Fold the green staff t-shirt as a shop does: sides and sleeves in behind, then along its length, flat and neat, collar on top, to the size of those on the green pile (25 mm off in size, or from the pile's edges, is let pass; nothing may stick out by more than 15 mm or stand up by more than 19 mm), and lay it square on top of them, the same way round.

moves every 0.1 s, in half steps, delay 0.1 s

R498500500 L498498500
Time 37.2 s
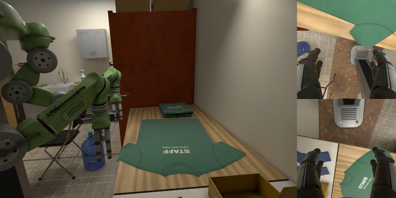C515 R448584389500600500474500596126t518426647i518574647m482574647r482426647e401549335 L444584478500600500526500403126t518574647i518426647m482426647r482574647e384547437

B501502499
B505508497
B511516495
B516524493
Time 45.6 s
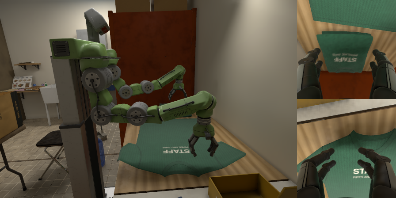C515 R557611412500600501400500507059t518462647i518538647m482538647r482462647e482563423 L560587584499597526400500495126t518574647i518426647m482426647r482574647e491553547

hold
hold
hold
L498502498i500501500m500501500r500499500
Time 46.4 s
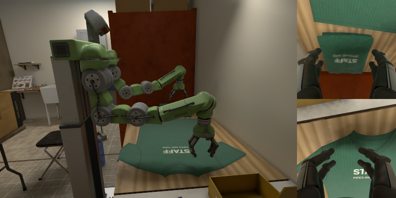C515 R557612412500600501400500507059t518462647i518538647m482538647r482462647e482564423 L561589582499597524400500496125t518571647i518430647m482430647r482570647e491553546

R502508500 L513516478494502499500t500491502i500514503m500514503r500486503
R504512501 L516520473494504501500t500496499i500502499m500502499r500498499
R506514499 L517524471492504500500t500495499i500504499m500504499r500496499
R506514499 L517526471492504498500t500500498i500498497m500498497r500502497
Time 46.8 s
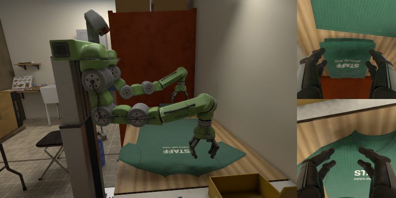C515 R558615413500600501400500507059t518462647i518538647m482538647r482462647e483565423 L564593577499598520400499498113t518565647i518436648m482436648r482564648e493554545

R504512501498498498500 L516530473492502498500t500496500i500503499m500503499r500497499
R504514501 L516530475492504498500t500494500i500503499m500503499r500497499
R504514501 L513532476492504500500t500493500i500507500m500507500r500493500
R504514501500500500500 L510534480492504500500t500491500i500505500m500505500r500495500
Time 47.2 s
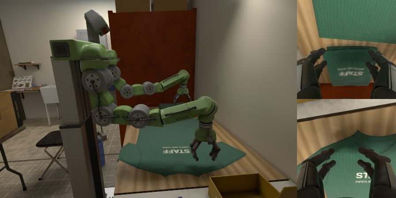C515 R560618413500600500400500506059t518462647i518538647m482538647r482462647e484566423 L568599571499599515400499500103t518560647i518440647m482440647r482560647e495555544

R506514501 L512534482492504498500t500491500i500507500m500507500r500493500
R506514501 L512534484492502498500t500493500
R504514501 L509536486492502498500t500494500i500507500m500507500r500493500
R504512499 L507536487490504498500t500495500
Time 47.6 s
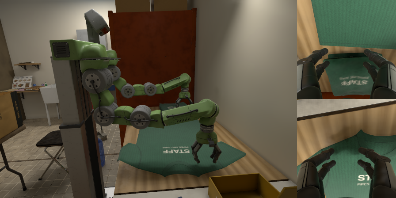C515 R561621413500600500400500506059t518462647i518538647m482538647r482462647e485567423 L571607567499600509400499502087t518550647i518447647m482447647r482553647e496557544

R504514499 L506538489490504498500t500495500i500507500m500507500r500493500
R504514501 L506540493492502500500t500494500
R504514501 L505542495494502501500t500494500i500505500m500505500r500495500
R506512501 L505540497496502499500t500495500i500505500m500505500r500495500
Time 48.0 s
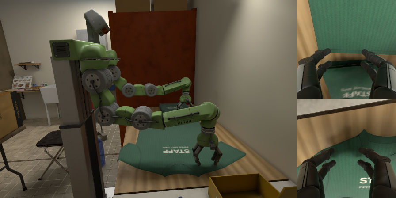C515 R563625413500600500400500506059t518462647i518538647m482538647r482462647e486568423 L573617565499600503400499505073t518543647i518454647m482454647r482546647e498558545

R506514501 L503542497497502497500t500496500i500505500m500505500r500495500
R504512501 L501540496t500501500i500505500m500505500r500495500
R502510500 L500536498t500497500i500505500m500505500r500495500
R502506498 L500528498498502500500t500496500i500505500m500505500r500495500
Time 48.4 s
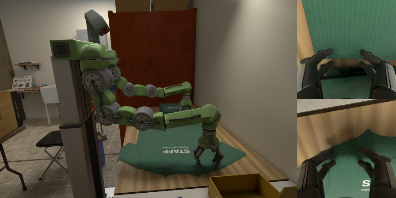C515 R564627413500600500400500506059t518462647i518538647m482538647r482462647e487569423 L573625565500600501400500505066t518541647i518459647m482459647r482541647e498561545

R502506498498498500500 L500522498t500489499i500513499m500513499r500487499
R500504500 L498516500t500498500i500503500m500503500r500497500
R498502502 L496510499t500502500i500499500m500499500r500501500
hold
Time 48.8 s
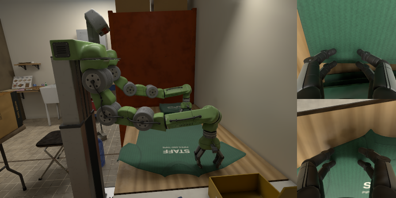C515 R565628413500600499400500506059t518462647i518538647m482538647r482462647e488569423 L574629565499600501400499506054t518536647i518465646m482465646r482535646e499562546

hold
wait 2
R498500500 L498500500
R498502502 L496502499
R498506502 L496504499
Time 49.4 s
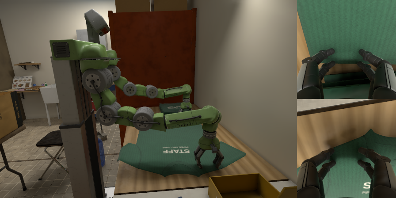C515 R565629413500600499400500506059t518462647i518538647m482538647r482462647e488569423 L574629565500600501400500506060t518538647i518462646m482462646r482538646e499562546

R496508501 L496506499
R496506501 L496506501
R495506503 L494506501
R495508503 L494508499
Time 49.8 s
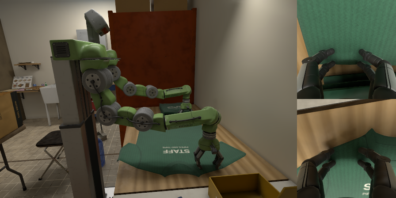C515 R565630413500600499400500506059t518462647i518538647m482537647r482462647e487570423 L574630565500600501400500506060t518538647i518462646m482462646r482538646e499562546

L494508499
R498508502m500501500
Ri500501500 L496508499
hold
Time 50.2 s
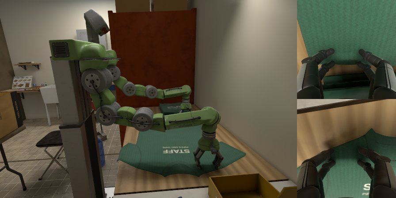C515 R565630413500600499400500506059t518462647i518538647m482537646r482462647e488570423 L574630565500600501400500506060t518538647i518461646m482462646r482537646e499562546

Rm500501500 Lr500502501
Rt500502500i500498500m500499500r500503500 Lt500498500i500503501m500503501r500499501
Rt500504499i500494499m500494499r500506499 Lt500496500i500506500m500506500r500494500
Rt500509499i500487498m500487499r500513498 Lt500491498i500513498m500513498r500487498
Rt500511498i500483497m500483497r500517497 Lt500487498i500518497m500518497r500481497
Rt500510499i500485498m500485498r500515498 Lt500489498
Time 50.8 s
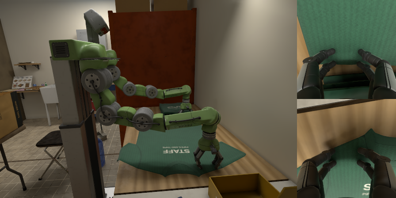C515 R564630414500600499400500506047t518468646i518531645m482531645r482469645e488570424 L573630565500600501400500506048t518532646i518469646m482469646r482531646e499562546

Rt500507499i500491499m500491499r500509499 Li500508499m500508499r500491499
Ri500497501m500497501r500503501 Lt500496501i500503501m500502501r500497501
Rt500501500i500500501m500500501r500500501 L496502499t500499501i500500501m500499501r500500501
R496502499t500497501i500505502m500504502r500495502 Lt500503502i500496502m500495502r500505502
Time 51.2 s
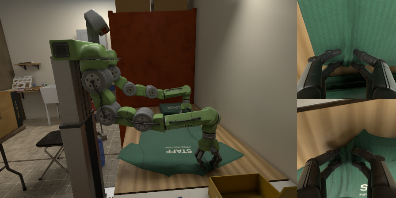C515 R564631414500600499400500505028t518477645i518520644m482521644r482479644e488570424 L573630565500600501400500506029t518524645i518479645m482479644r482520644e499562546

Rt500493502i500509502m500509502r500491502 Lt500507501i500491502m500491502r500510502
Rt500492502i500511502m500511502r500490502 Lt500508501i500490502m500490502r500511502
Ri500511502m500511502r500490502 Lt500508501i500490501m500490501r500511501
Ri500509501m500510501r500491501 Lt500506501i500492501m500492501r500509501
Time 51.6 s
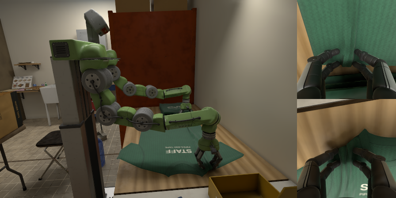C515 R564630414500600499400501505041t518470647i518527646m482527645r482473646e487570424 L574630565500600501400500506041t518529646i518473646m482473646r482527646e499562546

Ri500508501m500508501r500492501 Li500493501m500493501r500507501
Lr500505501
Rt500503499i500498500m500498500r500503500 Lt500498500i500503500m500502500r500498500
Rt500508498i500489498m500489498r500512498 Lt500491498i500513498m500513498r500487498
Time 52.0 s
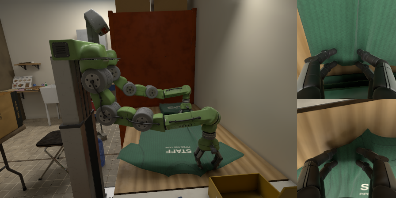C515 R564630414500600499400500506048t518469647i518533646m482533646r482467646e488570424 L574630565500600501400500506050t518533647i518467647m482467647r482533646e499562546

Rt500513497i500480496m500481496r500520496 L496506499t500484496i500523494m500523494r500478494
R498504500t500514496i500478494m500479494r500522494 Lt500482495i500525493m500525493r500475493
R498502500t500512497i500482495m500482496r500518495 Lt500486497m500518495r500482495
Rt500506499i500492499m500492499r500508499 Lt500494500i500506500m500506500r500494500
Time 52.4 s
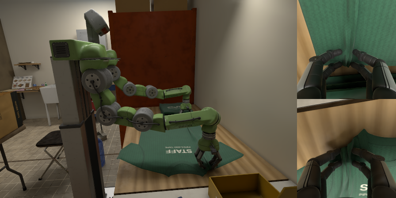C515 R564631414500600499400500506016t518482643i518514642m482515642r482486642e487570424 L573631565500600501400500506012t518517643i518489642m482489641r482512641e499562546

Rt500501501i500499501m500499501r500501501 Lt500499501i500500501m500500501r500500501
Rt500495502i500506503m500506503r500494503 Lt500504502i500493503m500494503r500505503
Rt500491503i500512504m500512504r500488504 Lt500509503i500487504m500488504r500512504
Rt500490503i500514504m500513504r500486504 Lt500510503i500485504m500486504r500513504
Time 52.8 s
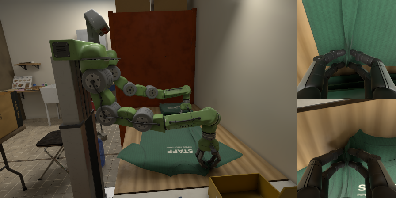C515 R564631414500600499400500506013t518483644i518513643m482513643r482487643e487570424 L573631565500600501400500506012t518516644i518488643m482487643r482513643e499562546

Ri500513503m500512503r500487503 Lt500510502i500486503m500487503r500513503
Rt500497501i500510503m500510503r500489503 Lt500508501i500489502m500489502r500510502
Ri500508502m500508502r500491502 Lt500506501r500509501
Rm500507502 Li500495501m500494501r500507501
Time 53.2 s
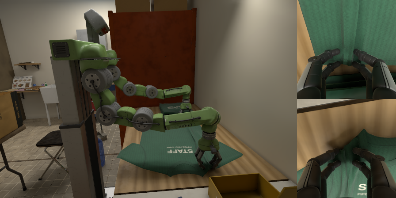C515 R564630414501600499400501506034t518475647i518525647m482524646r482475647e487570424 L573630565500600501400500506036t518526646i518474646m482475646r482525646e499562546

Rt500502500i500498500m500498500r500502500 Lt500499500i500500501m500501500r500500501
Rt500507498i500489497m500489497r500512497 Lt500491498i500512497m500513497r500487497
Rt500512496i500481494m500482494r500519494 Lt500482495i500525492m500525492r500474492
Rt500512496i500480494m500481494r500520494 Lt500477491i500533486m500533486r500466485
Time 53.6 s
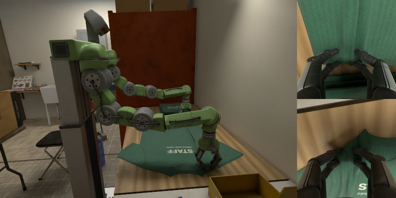C515 R564630414500600499400500506026t518479646i518521646m482521645r482478646e487570424 L573630565500600501400500506030t518523646i518478646m482479645r482522646e499562546

Rt500507498i500490497m500490497r500510497 Lt500484494i500522491m500522491r500478491
Rt500501501i500499501m500499501r500502501 Lt500494499i500507499m500509498r500491498
Ri500503502m500502502r500499501 Lt500496500i500504500m500507499r500493499
Rt500496502i500506503m500505503r500496502 Lt500501501i500498502m500499501r500500501
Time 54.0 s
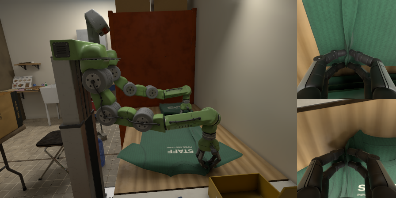C515 R564631414500600499400500506007t518487644i518510643m482510642r482489643e487570424 L573631565500600501400500506004t518512643i518492642m482491642r482509642e499562546

Rt500496502i500507503m500507503r500494503 Lt500505503i500492504m500493503r500507503
Rt500495502i500508503m500507503r500493503 Lt500506503i500490504m500490503r500509503
Rt500499501i500504502m500504502r500496502 Lt500503502i500493503m500493503r500507503
Rt500502500i500498500m500498500r500502500 Lt500500501i500501500m500501500r500498500
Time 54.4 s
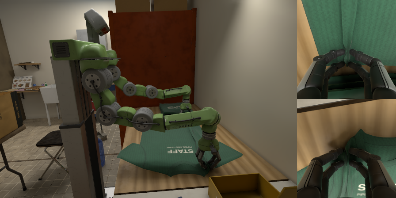C515 R564630414500600499400500506017t518482646i518516645m482515645r482485645e487570424 L574630565500600501400500506014t518515646i518486645m482485645r482514645e499562546

Rt500506498i500491498m500492498r500508498 Lt500496499i500508498m500509498r500491498
Rt500509496i500486495m500487495r500513495 L496504499i500509497m500510497r500491497
Rt500510497i500486495m500486495r500514495 Lt500494498i500510497m500510497r500491497
Rt500509497i500487495m500487495r500513495 Lt500493497i500510496m500510496r500490496
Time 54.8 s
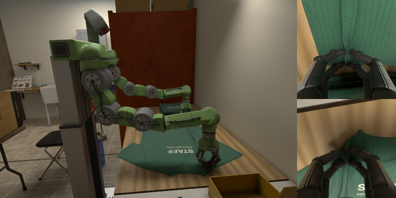C515 R564631414500600499400500506003t518488644i518508643m482509643r482490644e487570424 L573630565500600501400500506006t518513645i518491644m482490644r482509644e499562546

Rt500509497i500487494m500485494r500516494 Lt500492497i500511496m500512495r500488495
Rt500512495i500482491m500481491r500520491 Lt500488495i500516492m500518492r500482492
Rt500515493i500478488m500478488r500523488 Lt500486494i500520490m500521490r500479490
Rt500517492i500475486m500474486r500527485 Lt500481490i500526485m500527484r500473484
Rt500518491i500474485m500473485r500528484 Lt500480490i500527484m500528483r500472483
Rt500519490i500473484m500472484r500529483 Lm500529483
Ri500472483m500471483 Li500527484r500472483
Rt500520489 Lr500471483
hold
Rr500530482
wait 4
R498500500 L496500499
R498498500 L496498499
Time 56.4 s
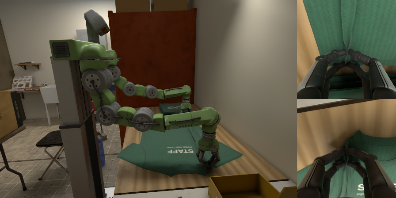C515 R564630414500600499400500506001t518491644i518507644m482508644r482491644e487570424 L573630565500600501400500506002t518510645i518493644m482492644r482508644e498562546

R498492500 L498494500
R498488500500500498500 L498488500498500498500
R498482500 L496480499i500528483
R498476500500500498500 L496474501
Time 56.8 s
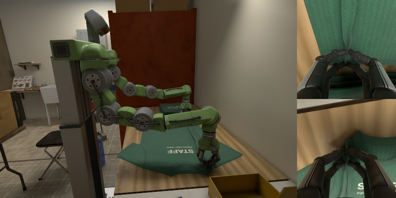C515 R564629414501600500400501506001t518491644i518507644m482508644r482491644e487570424 L573629565500600500400500506001t518510645i518493644m482492645r482508644e498563546

R500468500501500496500 L498470502501500496500t500480489
R500468498 L498468500501498496500
R502464498499500496500 L498462500499498496500
R502460500499498496500 L500458500499500496500
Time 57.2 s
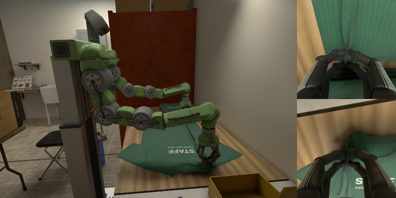C515 R565623414503600500400503506001t518491644i518507644m482508644r482491644e486568423 L573623565503600500400503505001t518510645i518493644m482492645r482508644e496562545

R504454501499498496500 L500454502499500496500
R504450499499500494500 L498450502501500494500e500494502
R506444499500500492500 L500444500499498494500e500496502
R506442499500498492500e504490499 L500442500499498494500e500488502
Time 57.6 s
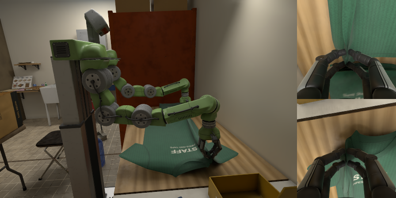C515 R566612414508600499400508505000t518491645i518507644m482508644r482491644e486565424 L574612565508600500400508505001t518510645i518493644m482492645r482508644e495561546

R508438500500498492500 L502438502500498492500
R510438500500498490500e504468499 L502438500500498490500e500490502
R514436501501498488500 L504436501499498487500
R514436501501498488500 L504436501499498487500m500530482
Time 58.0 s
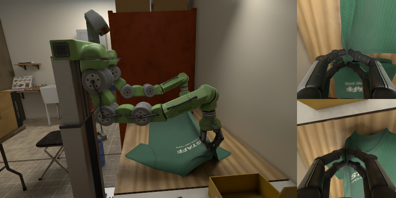C515 R569600414514599499401514504000t518491645i518507644m482508644r482491645e486560424 L575601565514599500401514504001t518510645i518493644m482492645r482508644e494559546

R516436501501498488500 L506438501499498487500
R518436500499498485500 L508436502501498486500
R518438500499498485500 L508438502501498486500
R520436500501498486500 L508436500499498485500
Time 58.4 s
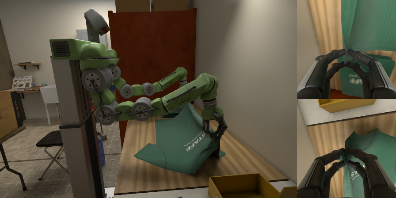C515 R573588414524597499403524502000t518491645i518507644m482508644r482491645e487556423 L577588566524597500403524502001t518510644i518493644m482492645r482508644e493556546

R520436500501498486500 L510436500499498485500
R520440500499498485500 L510438502499498485500
R520438502499498485500 L510438502501498486500
R520438502501498486500 L510438500501498488500
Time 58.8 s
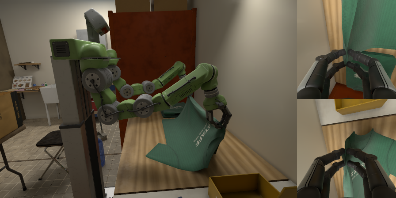C515 R578575414533594499406533501000t518491645i518507644m482507644r482491645e490551423 L580575566534594500406534501001t518510644i518493644m482492645r482508644e493552547

R520438500501498486500 L510436500501498488500
R520438500501498486500 L510438500499500487500
R522438501501498486500 L512438501499498485500
R522438501499498487500 L512440503501498486500
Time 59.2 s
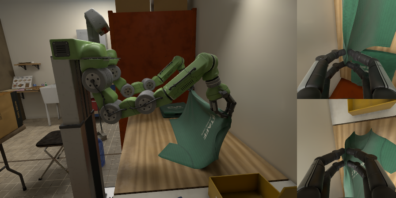C515 R583562415542591500409542500000t518490645i518507644m482507644r482491645e493547422 L583562566542591500409542500001t518510644i518493644m482491645r482507644e494546548

R522438501499498487500 L512438503501498488500
R524438503501498486500 L512438503501498488500
R524440503501498486500 L514438501501498488500
R524438501501498488500 L514438501501498486500
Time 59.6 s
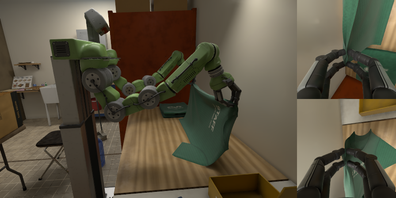C515 R589549415550587501413550498000t518490645i518507644m482507644r482491645e497541422 L586550567550587501413550498001t518510644i518492644m482491645r482507644e496540548

R522440501501498488500 L514438501501498486500
R522438501501498486500 L514440501501498488500t500481490
R522440501501498486500 L516440501501498488500
R522438501501498486500 L516438501501500488500
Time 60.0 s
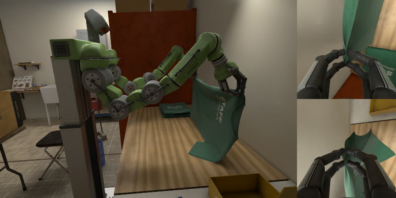C515 R595537415557582502418557497000t518490645i518507644m482507644r482490645e501534421 L591537567557582502418557497001t518509644i518492644m482491645r482507644e498534549

R520440502501500488500 L514438501501500488500
R520438502501500488500 L514438501501498488500i500529482
R520438502501500488500 L516440499501498488500
R520438500501500488500 L516440499501500486500
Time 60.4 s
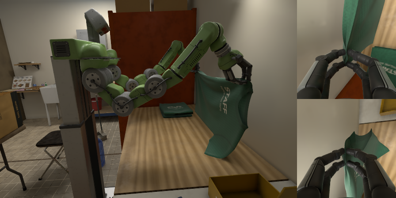C515 R601524416564577502423564497000t518490645i518507644m482507644r482490645e504527421 L595525567563577503423563497001t518509644i518492644m482491645r482507644e500527549

R520440500501498488500 L514440501501500488500t500481490
R518444500501498488500 L514444501501498488500
R516448501501500488500 L512446501501498488500
R514450501500500490500 L512450501500500490500r500472483
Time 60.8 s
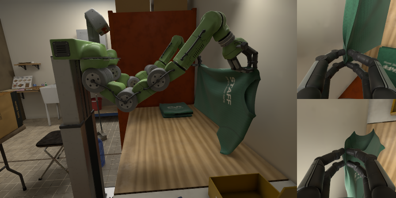C515 R606512416569572503428569496000t518490645i518506644m482507644r482490645e507520421 L599513567570572503428570497001t518509644i518492645m482491645r482506644e502520550

R512454501500500490500 L510454500502500492500m500531481
R510458500500500490500 L510460500502500492500i500530482
R510464500500500492500 L508464500500500492500
R508468500501500494500 L506466499499500494500t500481490m500531480
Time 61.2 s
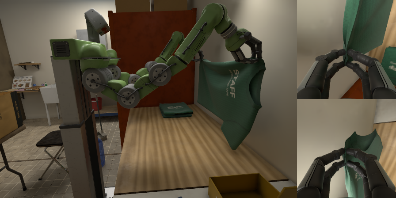C515 R609502416574567503433574496000t518490645i518506644m482507644r482490645e509515421 L602503567574567503433574497001t518509644i518492645m482491646r482506644e503514550

R506472501501500494500 L506472499501500494500
R504476499 L504476499501500494500i500530481
R502480498499500496500 L502480500
R500484500 L500484500
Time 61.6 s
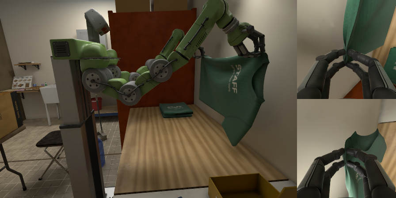C515 R611498416576565503435576497000t518490645i518506644m482507644r482490645e510511421 L604498567576565504435576497001t518509644i518492645m482491646r482506644e503511550

R500488502501500496500 L500490500500500498500
R500492500 L498492500
hold
hold
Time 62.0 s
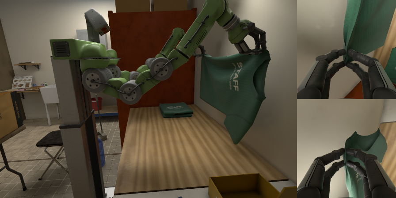C515 R612496416577564504436577497000t518490645i518506644m482507644r482490645e510511421 L605496568576565504436576497001t518509644i518492645m482491646r482506644e504510550

hold
hold
hold
R494496499
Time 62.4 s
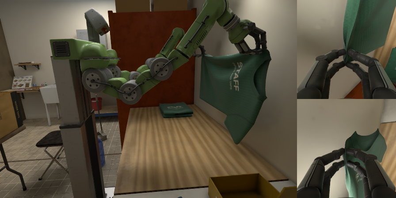C515 R612496416577564504436577497000t518490645i518506644m482507644r482490645e510511421 L605496567576564504436576497001t518509644i518492645m482491646r482506644e504510550

hold
hold
hold
hold
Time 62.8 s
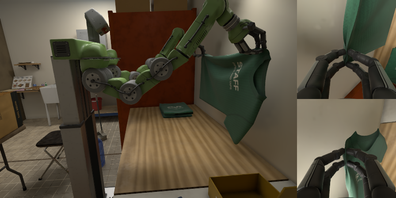C515 R612496416577564503436577497000t518490645i518506644m482507644r482490645e510511421 L605496568576564504436576497001t518509644i518492645m482491646r482505644e504510550

hold
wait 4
R494500501e496496501 L492498500
R490502500 L488502499
R482508498500500502500 L484506499
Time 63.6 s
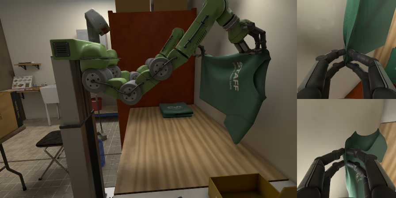C515 R611496416577564504436577497000t518490645i518506644m482507644r482490645e509511421 L604497568576564504436576497001t518509644i518492645m482491646r482505644e503511550

R476508497 L478508499500500502500
R470514498500500502500 L470514498
R466520497499500504500 L464518498499500504500
R460524497 L458524497
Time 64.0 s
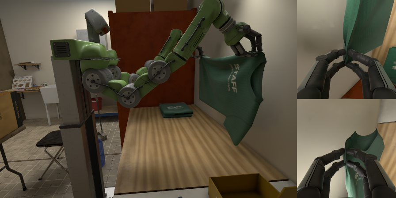C515 R606500416576565503435576497000t518490645i518506644m482507644r482490645e506515421 L599500567575566504435576497001t518509644i518492645m482491646r482505644e501516550

R456526497499500504500 L456528497499500504500
R452532496 L453532498499500504500
R454532496501498504500 L453532498499500504500
R454534496 L454534496499500504500
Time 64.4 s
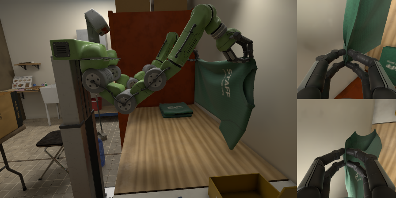C515 R597506415574567503433575496000t518490645i518506644m482507644r482490645e502524420 L590506567574567504433574497001t518509644i518492645m482491646r482505644e497524550

R456534497499500504500 L454534496499500504500
R456536497499500506500 L455534499499500504500
R456534497 L455534499499500504500
R456536497499500504500 L455536499499500504500
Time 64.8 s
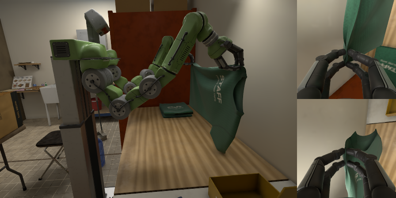C515 R588513415573568503432573496000t518490645i518506644m482507644r482490645e496532420 L581514566573568504432573497001t518509644i518492645m482491646r482505644e491532549

R456538497499500504500 L456538497499500504500
R458536497501500504500 L456536497501500504500
R458536497501500504500 L458536497499500504500
R458536495 L458536497499500504500
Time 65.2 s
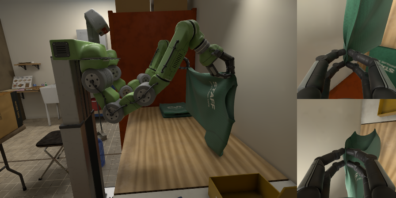C515 R579521415572570503430572496000t518490645i518506644m482507644r482490645e490540420 L572521566572570504431572497001t518509644i518492645m482491646r482505644e484540548

R458536497499500504500 L458538497499500504500
R458538497499500504500 L455538499499500504500
R458536497499500504500r500531481 L457536499499500504500
R458536497499500504500 L458536497499500504500
